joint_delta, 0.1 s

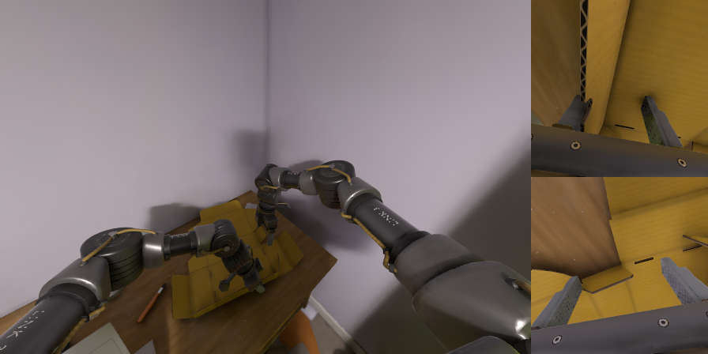R joints 84 10 -111 54 -67 16 38, 623 -147 905, -10 12 -99, -98 -16 8, 100. L joints 71 0 -102 83 -58 -17 87, 463 -79 858, 3 -30 -95, 99 16 -2, 58. Torso joints 833. Base. Camera 150 -22 1548, 79 -22 -57, -26 -97 0

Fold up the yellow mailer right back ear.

R499549548603473449534504 L491495496473507521481500 B500500500
